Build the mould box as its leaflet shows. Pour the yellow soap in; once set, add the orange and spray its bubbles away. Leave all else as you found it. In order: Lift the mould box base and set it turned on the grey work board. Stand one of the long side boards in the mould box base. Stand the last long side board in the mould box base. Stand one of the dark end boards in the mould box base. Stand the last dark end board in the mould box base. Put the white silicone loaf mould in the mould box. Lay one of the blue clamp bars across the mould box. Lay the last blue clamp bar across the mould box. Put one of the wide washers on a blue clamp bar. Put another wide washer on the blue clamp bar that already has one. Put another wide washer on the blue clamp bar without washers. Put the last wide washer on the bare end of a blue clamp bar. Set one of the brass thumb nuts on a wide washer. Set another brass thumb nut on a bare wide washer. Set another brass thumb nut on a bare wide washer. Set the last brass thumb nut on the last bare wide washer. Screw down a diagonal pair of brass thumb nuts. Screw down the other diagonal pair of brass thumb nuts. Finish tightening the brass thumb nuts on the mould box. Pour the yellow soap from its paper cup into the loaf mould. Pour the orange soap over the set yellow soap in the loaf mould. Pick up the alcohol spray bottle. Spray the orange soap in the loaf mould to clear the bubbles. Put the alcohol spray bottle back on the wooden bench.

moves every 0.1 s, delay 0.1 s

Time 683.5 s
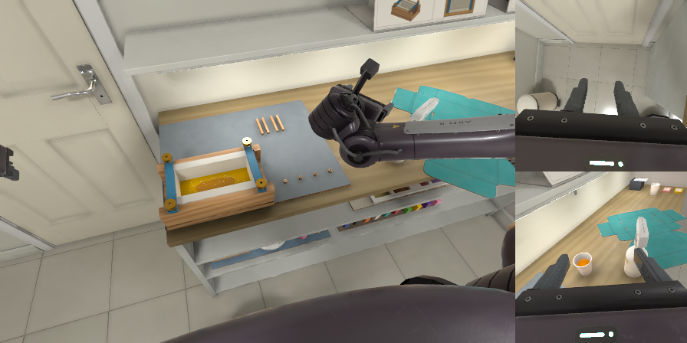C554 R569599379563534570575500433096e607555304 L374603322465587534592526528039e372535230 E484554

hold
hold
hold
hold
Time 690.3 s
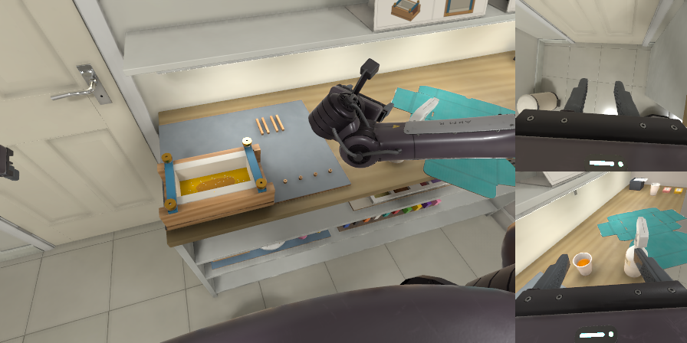C554 R569599379563534570575500433096e607555304 L374603322465587534592526528039e372535230 E484554

hold
hold
hold
hold
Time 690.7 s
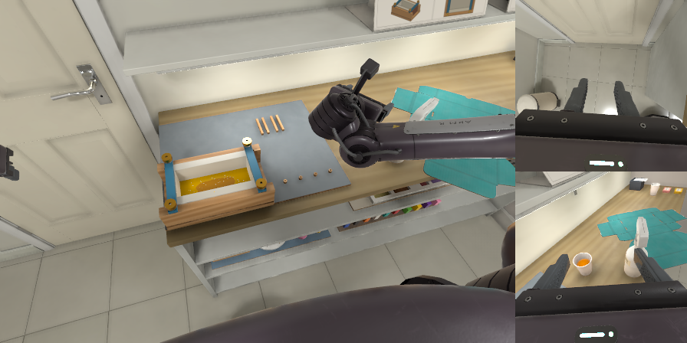C554 R569599379563534570575500433096e607555304 L374603322465587534592526528039e372535230 E484554

hold
hold
hold
hold
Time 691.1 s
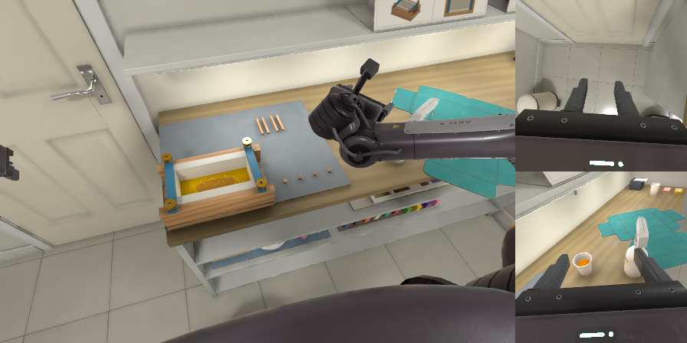C554 R569599379563534570575500433096e607555304 L374603322465587534592526528039e372535230 E484554

hold
hold
hold
hold
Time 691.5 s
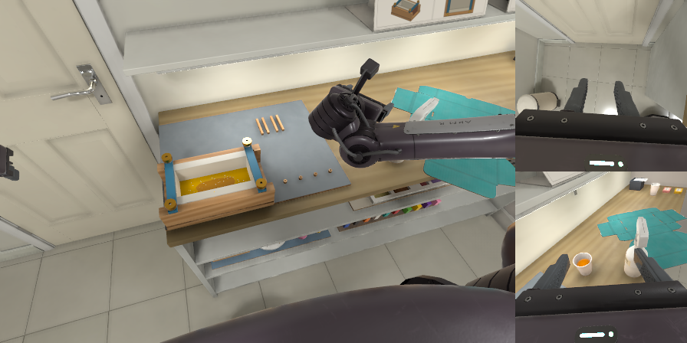C554 R569599379563534570575500433096e607555304 L374603322465587534592526528039e372535230 E484554

hold
hold
hold
hold
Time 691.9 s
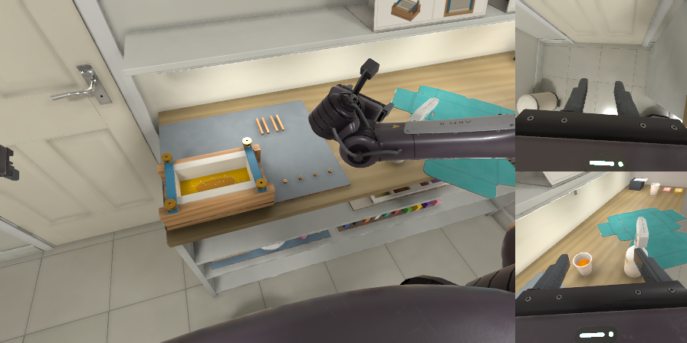C554 R569599379563534570575500433096e607555304 L374603322465587534592526528039e372535230 E484554

hold
hold
hold
hold
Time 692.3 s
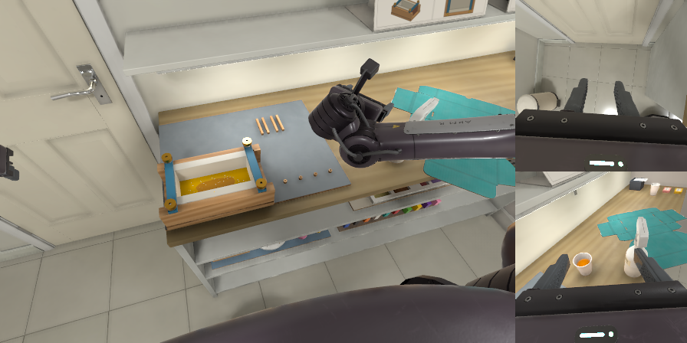C554 R569599379563534570575500433096e607555304 L374603322465587534592526528039e372535230 E484554

hold
hold
hold
hold
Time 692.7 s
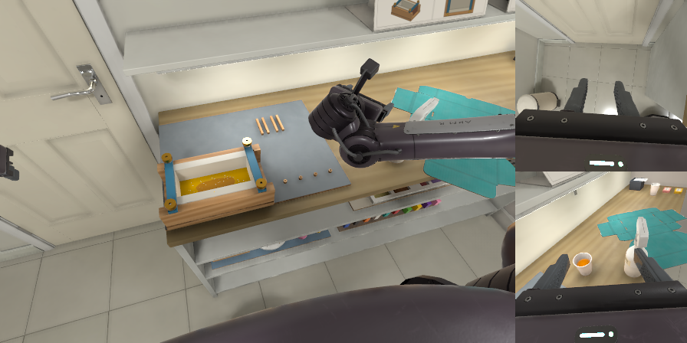C554 R569599379563534570575500433096e607555304 L374603322465587534592526528039e372535230 E484554

hold
hold
hold
hold
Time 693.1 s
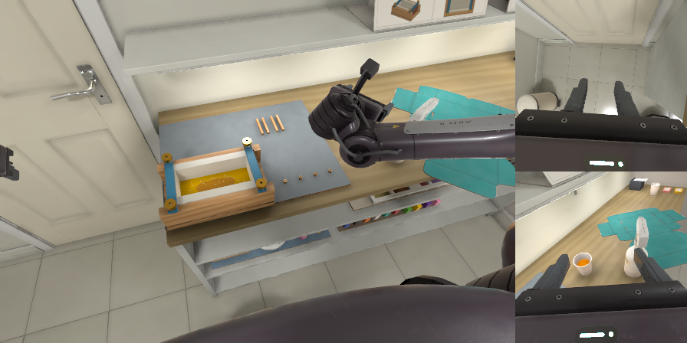C554 R569599379563534570575500433096e607555304 L374603322465587534592526528039e372535230 E484554

hold
hold
hold
hold
